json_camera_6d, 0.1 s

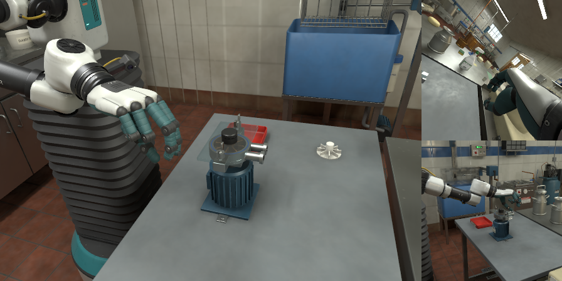R -77 19 493, 41 90 13, 71 -22 -67, 28, tips 15 25 124, 24 69 125, 6 69 125, -10 40 66, -22 39 60. Base. Camera 552, -6 -84 -53
{"arm": {"position": [-0.077, 0.019, 0.493], "rotation": [0.580, -0.362, 0.729, 0.705, -0.225, -0.672], "gripper": 0.028, "thumb": [0.015, 0.025, 0.124], "index": [0.024, 0.069, 0.125], "middle": [0.006, 0.069, 0.125], "ring": [-0.010, 0.040, 0.066], "little": [-0.022, 0.039, 0.060]}, "base": [0.000, 0.000, 0.000]}

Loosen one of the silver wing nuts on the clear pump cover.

{"arm": {"position": [-0.084, 0.029, 0.502], "rotation": [0.540, -0.389, 0.747, 0.741, -0.203, -0.641], "gripper": 0.029, "thumb": [0.015, 0.025, 0.124], "index": [0.024, 0.069, 0.125], "middle": [0.006, 0.068, 0.125], "ring": [-0.010, 0.040, 0.067], "little": [-0.021, 0.039, 0.060]}, "base": [0.000, 0.000, 0.000]}
